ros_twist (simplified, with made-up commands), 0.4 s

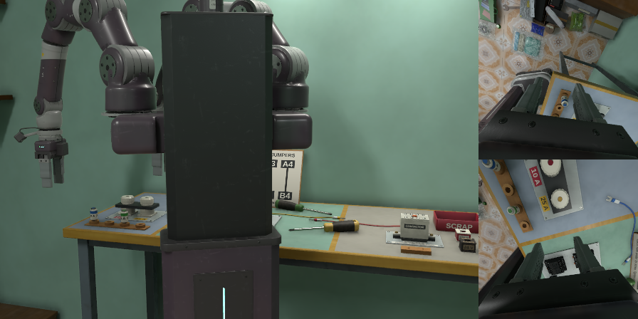R 358 111 158, 1 2 -100, 85 -52 0, 55. L 340 432 138, 0 0 -100, 95 -32 0, 55. Base. Camera -1146 122 416, 98 -16 -15, -16 -99 -1

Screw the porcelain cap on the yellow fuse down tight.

right_twist: {linear: {x: -0.007, y: -0.004, z: 0.002}, angular: {x: 0.00, y: 0.00, z: 0.00}}
right_gripper: {position: 0.055}
left_twist: {linear: {x: 0.000, y: 0.000, z: 0.000}, angular: {x: 0.00, y: 0.00, z: 0.00}}
left_gripper: {position: 0.055}
cmd_vel: {linear: {x: 0.000, y: 0.000}, angular: {z: 0.000}}
